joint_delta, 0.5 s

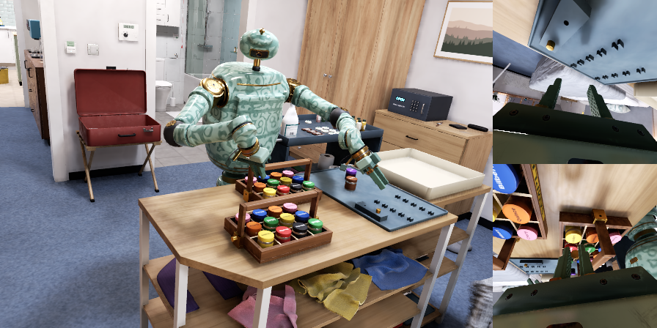R joints 62 54 -38 89 141 -122 -34, 502 -296 139, -7 54 -84, -97 -23 -7, 15. L joints 86 10 -82 61 55 -88 -75, 735 115 115, 70 25 -66, -36 93 -3, 49. Torso joints 296. Base. Camera 1375 -1127 617, -71 62 -35, 63 77 10

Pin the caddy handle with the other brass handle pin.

R103729743655572825370494 L477472412453354776367500 B500500500
